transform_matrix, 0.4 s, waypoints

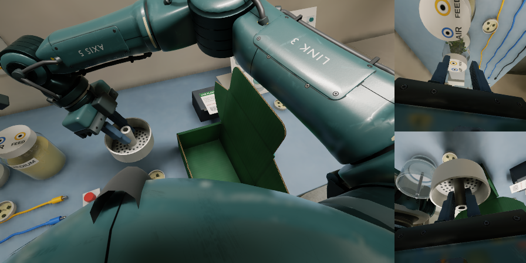R 391 60 1061, -17 -40 -90, 92 -39 0, 20. L 481 408 1082, 9 47 -88, -98 20 0, 40. Base. Head -18 54. Camera 99 -23 1414, 56 -18 -80, -31 -95 0
right matrix: 0.356 0.920 -0.166 0.391 0.829 -0.393 -0.398 0.060 -0.431 0.004 -0.902 1.061; gripper: 0.020
left matrix: -0.178 -0.980 0.094 0.481 -0.860 0.201 0.470 0.408 -0.479 0.003 -0.878 1.082; gripper: 0.040
base: 0.000 0.000 0.000
head: -0.314 0.935

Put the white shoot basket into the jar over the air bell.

right matrix: 0.354 0.920 -0.168 0.247 0.826 -0.391 -0.405 0.074 -0.438 0.005 -0.899 1.051; gripper: 0.000
left matrix: -0.178 -0.980 0.094 0.481 -0.860 0.201 0.469 0.408 -0.479 0.003 -0.878 1.082
